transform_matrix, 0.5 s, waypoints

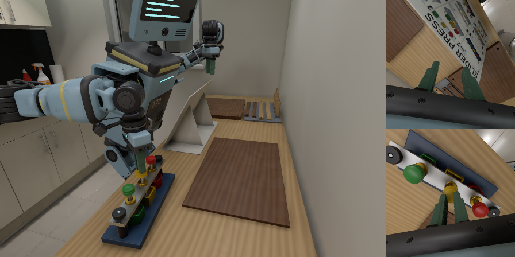R 272 -502 142, 1 0 -100, -76 65 -1, 13. L 335 153 322, 0 0 -100, -60 80 0, 43. Base. Camera 576 -947 478, -28 88 -39, 96 29 -3
right matrix: -0.651 -0.759 0.005 0.272 -0.759 0.651 -0.004 -0.502 0.000 -0.007 -1.000 0.142; gripper: 0.013
left matrix: -0.803 -0.597 0.003 0.335 -0.597 0.803 -0.001 0.153 -0.002 -0.003 -1.000 0.322; gripper: 0.043
base: 0.000 0.000 0.000

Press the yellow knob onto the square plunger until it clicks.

right matrix: -0.650 -0.760 -0.004 0.274 -0.760 0.650 0.003 -0.502 0.000 0.005 -1.000 0.150
left matrix: -0.802 -0.598 0.003 0.336 -0.598 0.802 0.001 0.151 -0.002 -0.001 -1.000 0.322
